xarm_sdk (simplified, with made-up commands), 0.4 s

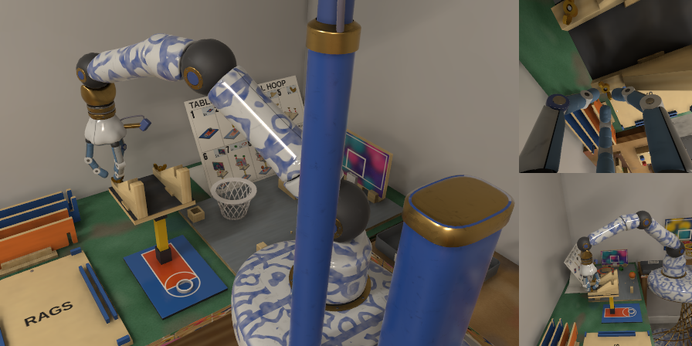R 565 264 1042, 0 -1 -100, -65 76 0, 22, tips 0 -19 147, 16 9 146, -17 9 147. Base. Camera -461 493 1657, 72 -45 -53, -52 -85 1
arm.set_servo_cartesian([565.1, 264.0, 1041.6, -179.7, -0.3, -139.3])
arm.set_gripper_position(129)
arm.move_thumb(0.0, -18.6, 146.6)
arm.move_index(16.2, 9.4, 146.5)
arm.move_middle(-16.5, 9.3, 146.5)
base.move(0.0, 0.0, 0.0)

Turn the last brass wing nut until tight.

arm.set_servo_cartesian([568.4, 261.0, 1028.3, -179.7, -0.4, -164.1])
arm.set_gripper_position(128)
arm.move_thumb(0.0, -18.5, 146.6)
arm.move_index(15.8, 9.3, 146.4)
arm.move_middle(-16.5, 9.2, 146.6)
base.move(0.2, 0.1, 0.0)
